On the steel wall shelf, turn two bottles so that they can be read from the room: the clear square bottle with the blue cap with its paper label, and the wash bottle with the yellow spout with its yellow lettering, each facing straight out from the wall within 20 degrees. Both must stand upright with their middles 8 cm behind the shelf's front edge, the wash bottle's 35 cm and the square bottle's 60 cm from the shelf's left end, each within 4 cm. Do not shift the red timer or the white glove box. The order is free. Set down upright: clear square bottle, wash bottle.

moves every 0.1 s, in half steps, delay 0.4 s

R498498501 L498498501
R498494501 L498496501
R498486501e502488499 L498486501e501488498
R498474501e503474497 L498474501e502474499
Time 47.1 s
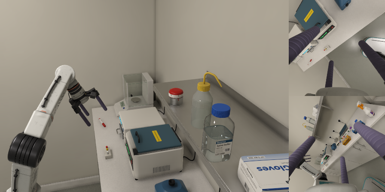C525 R386682278593507535532526409116e329636344 L432659531543590507479517404116e390637437

R498464501e503464497 L496462501e503464497
R498454501e501460498 L496454501e498460499
R498448501e498458501 L498448501e495456503
R496450501e499458502 L498450501e498458501
R496456501e502460499 L498456501e501460498
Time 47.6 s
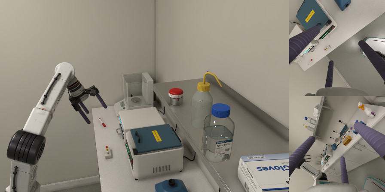C525 R386678278593507535532526409116e328633344 L432655531543590507479517404116e390634437

R498458499e503460497 L498460499e501460498
R500458500e502460499 L498460499e501460498
R498458501e501460498 L498458501e502460499
R498458501e501460498 L496458501e502460499
R498458501e502460499 L496458501e502460499
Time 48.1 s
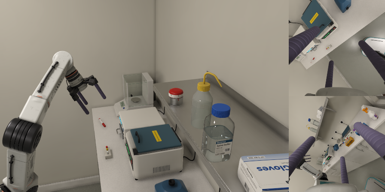C525 R386665278593507535532526409116e328621345 L432642531543590507479517404116e389623438

R498460501e505462497 L498460501e503462497
R496458501e502462499 L498460501e502460499
R498460501e502462499 L498460501e501462498
R498460501e502462499 L498460501e501462498
R498460501e501462496 L498460501e502462499
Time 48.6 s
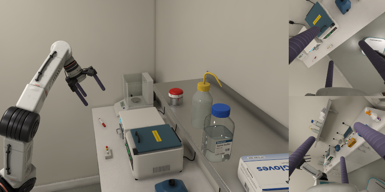C525 R386654278593507535532526409116e328610345 L432630531543590507479517404116e389611438

R496464501e504462495 L498464501e506462495
R498474501e509466492 L496474501e508468494
R498488499e508484494 L496488501e506484493
R498496499
hold
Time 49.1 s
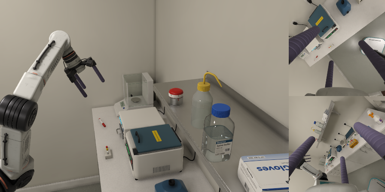C525 R386643278593507535532526409116e328599345 L432619531543590507479517404116e389600438

L498496501
hold
hold
Le513506498
Le530512498
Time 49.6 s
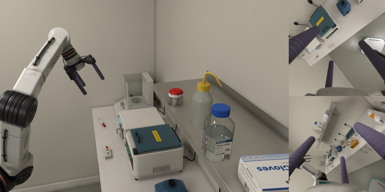C525 R386641278593507535532526409116e329594344 L432617531543590507479517404116e390596437

Le539516501
Le539516503
Le536516504
L502498494501500498500e530516498
L520490474500502492500e512514479
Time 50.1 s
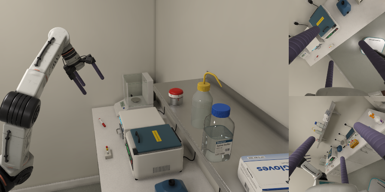C525 R386641278593507535532526409116e329594344 L432617531543590507479518404116e393597437

L537482452501504488500e497512460
L550478435502504484500e489514445
L559476423502504480500e487518438
L562474420502506478500e485522437
L564472421502506478500e487524438
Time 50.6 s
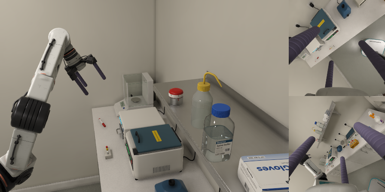C525 R386641278593507535532526409116e329594344 L435616527546588507478519404116e401601436

L564472423502506478500e494528442
L565474425502506478500e505538445
L565474425502506478500e523548450
L564472421502506478500e534556456
L564474421502506478500e539562459
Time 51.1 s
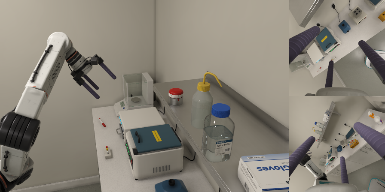C525 R386641278593507535532526409116e329594344 L453609505563578507478525406116e397606419

L566474423502506478500e533560464
L563472425502506478500e528558467
L561472424502506478500e523556469
L562472422502506478500e517554470
L564472423502506478500e520554474
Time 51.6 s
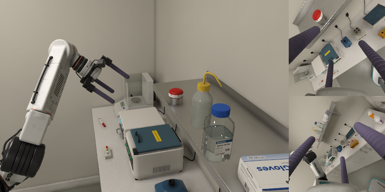C525 R386641278593507535532526409116e329594344 L471603483577563505480533408116e403620406

L564472423502506478500e519554478
L564474423502506478500e514552479
L564472423502506478500e512548481
L561470424502506478500e513546485
L561472424502508478500e506542485
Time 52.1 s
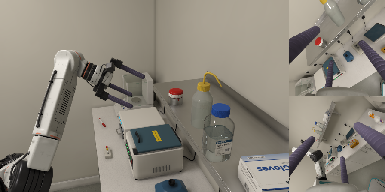C525 R386641278593507535532526409116e329594344 L490595461589546502482539410116e409635398

L562472422503506476500e510542488
L562472422503506476500e506538487
L561474424502506478500e505530491
L558474427502506478500e507524496
L555474433504504480500e507520498
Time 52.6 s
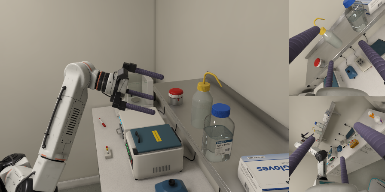C525 R386641278593507535532526409116e328594344 L508588438596527498485544412116e412647393

L548476441503504482500e503518497
L536482456502504484500
L516490480
hold
hold
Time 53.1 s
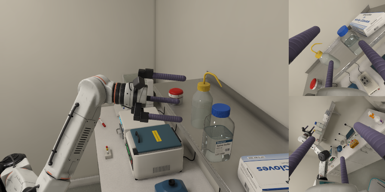C525 R386641278593507535532526409116e328594344 L525581416599509494490549413116e413654391

hold
hold
hold
L499498504
L498496506
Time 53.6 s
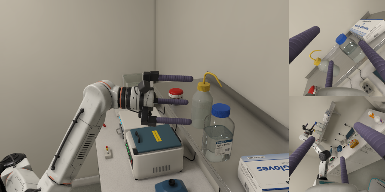C525 R386641278593507535532526409116e328594344 L528579412600503492492550414116e413656390

hold
hold
hold
L515502498498494499484e500502500
L533506493498490499500e501498502
L546506490500486500500e504492507
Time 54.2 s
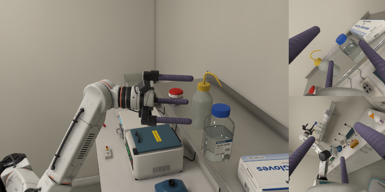C525 R386641278593507535532526409116e328594344 L528579412600503492492550414116e413656391

L552506494500484500500e507486510
L555504497500482500500e515484519
L555500503501482498500e522482525
L549500510501484498500e521480527
L541500510498488499500e519480526
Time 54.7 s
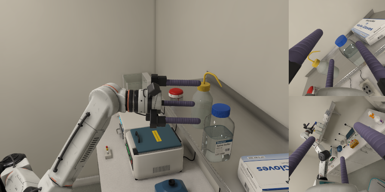C525 R386641278593507535532526409116e328594344 L535580410600504499497550413100e413654391

L531498509498490499500e519484526
L523498509500492500500e516488523
L512500508e510494515
L503498505501498498500
L497498503
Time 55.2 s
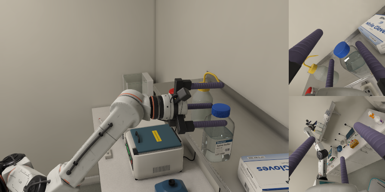C525 R386641278593507535532526409116e328594345 L550581410599504514511550414100e418649397

hold
hold
hold
L496498505
hold
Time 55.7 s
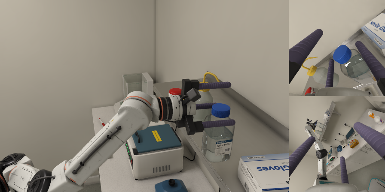C525 R386641278593507535532526409116e328594344 L553581411598503518514550415100e420647400

hold
hold
L499498504500500500460
L499500504499500502460
L499500504499500502460e499492504
L499498504500500500473
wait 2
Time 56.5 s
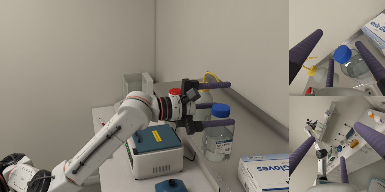C525 R386641278593507535532526409116e328594345 L553581411598503518514550415091e420647400

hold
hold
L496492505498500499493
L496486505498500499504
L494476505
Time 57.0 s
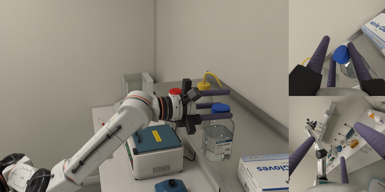C525 R386641278593507535532526409116e328594344 L553581411598504518514550415057e419646400

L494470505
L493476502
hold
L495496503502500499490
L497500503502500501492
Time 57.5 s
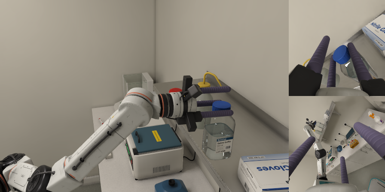C525 R386641278593507535532526409116e328594344 L554578411598504519514550414057e419644401

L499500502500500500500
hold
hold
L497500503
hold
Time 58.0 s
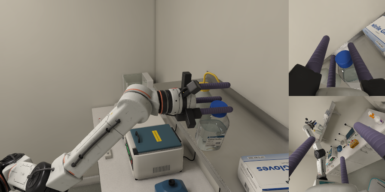C525 R386641278593507535532526409116e328594344 L553576411598504518514550415059e419642402

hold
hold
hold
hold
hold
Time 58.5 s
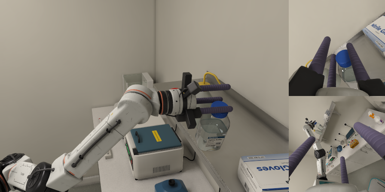C525 R386641278593507535532526409116e328594344 L553577411598504518514550414052e419642402

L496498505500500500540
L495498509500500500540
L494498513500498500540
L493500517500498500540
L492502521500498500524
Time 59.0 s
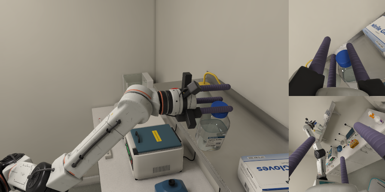C525 R386641278593507535532526409116e328594344 L553577411598504519514550414052e419642402

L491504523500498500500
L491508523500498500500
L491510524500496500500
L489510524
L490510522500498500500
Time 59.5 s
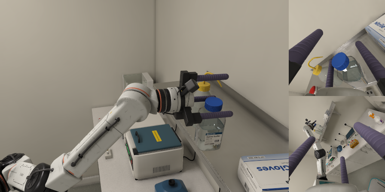C525 R386641278593507535532526409116e328594344 L552577415598503520516550415100e419642401

L490510520500498500500
L493510519498496499500
L495506517e508512500
L497504512e508510502
Le505504504
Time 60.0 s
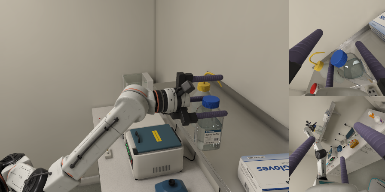C525 R386641278593507535532526409116e328594344 L550580420597503522517550415100e417645399

hold
hold
hold
L495498509
L496498515
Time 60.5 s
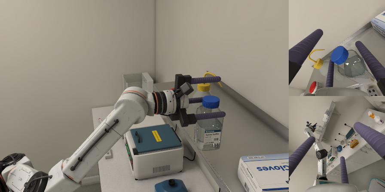C525 R386641278593507535532526409116e328594344 L550582422597503523519550415100e417647397

hold
L498498506
hold
hold
hold
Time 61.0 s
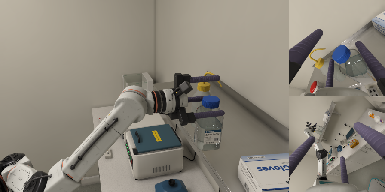C525 R386641278593507535532526409116e328594344 L549581424597503524519550415100e417647397

hold
L499498504500500500460
L501498504500500500460
L499498504500500500460
L497500503500500500460
L497498503500500500476
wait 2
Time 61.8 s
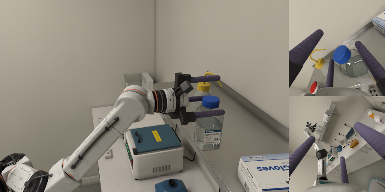C525 R386641278593507535532526409116e328594344 L550581424597503524519550415088e418647398

hold
L497492503500500500493
L497484503500500500504
L494474505
L494472505
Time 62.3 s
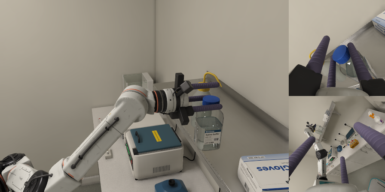C525 R386641278593507535532526409116e328594344 L550581424597504524519550415058e417647398

L493478504
hold
hold
hold
hold
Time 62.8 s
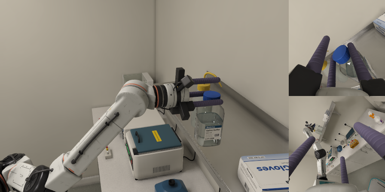C525 R386641278593507535532526409116e328594345 L550577424597504524519550415058e418643400

hold
hold
hold
hold
L496494501
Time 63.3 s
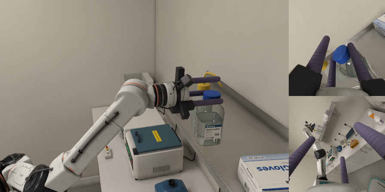C525 R386641278593507535532526409116e328594345 L550577424597504524519550415058e418643400

hold
hold
hold
L499496498501510498500e506504502
L502496492501522498500
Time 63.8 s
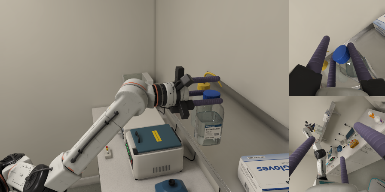C525 R386641278593507535532526409116e328594345 L550577424597504524519550415058e418643400

L505498489500530500500
L504496487500532500500
L504496485500534500500e501478517
L504496485500534500500e508478523
L506496487500534500500e508474529
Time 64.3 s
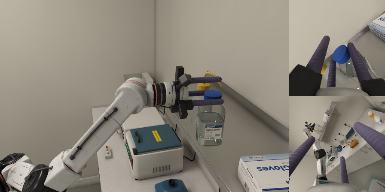C525 R386641278593507535532526409116e328593344 L551577423599503513510550414058e417642400

L506496487500534500500
L504496487500534500500
L502496486500534500500e506460545
L502496486500534500500e505454554
L502496486500534500500e510458561
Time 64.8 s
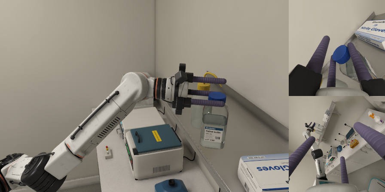C525 R386641278593507535532526409116e328594344 L553577418598504481482550415058e417635404

L499502487500532500500e514466560
L498508491500528500500e512476553
L497518495500518500500e505484533
L495522496500510500500e499490512
L495514496e501498504
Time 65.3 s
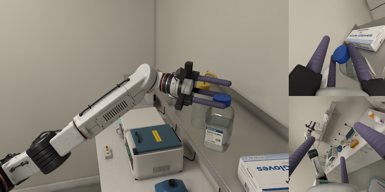C525 R386641278593507535532526409116e328594344 L555577413587503451456550425058e418624417

hold
hold
hold
L498500501500500500540
L498498501500500500540e502498509
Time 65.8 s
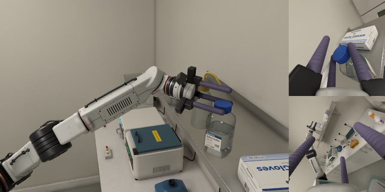C525 R386641278593507535532526409116e328594344 L555581412581503441447550431058e417619423

L498498501500500500540
L495498503500500500526
hold
hold
L498498501
